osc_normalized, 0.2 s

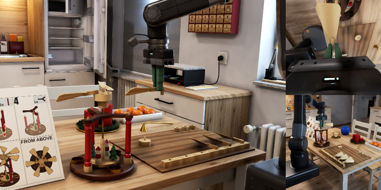R 427 264 273, -3 -3 -100, 100 -6 -3, 9. Base. Camera -440 918 449, 81 -56 -18, -56 -83 3

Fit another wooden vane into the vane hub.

[0.018, 0.150, 0.067, -0.003, -0.001, 0.235, 0.88, 0.000, 0.000, 0.000]
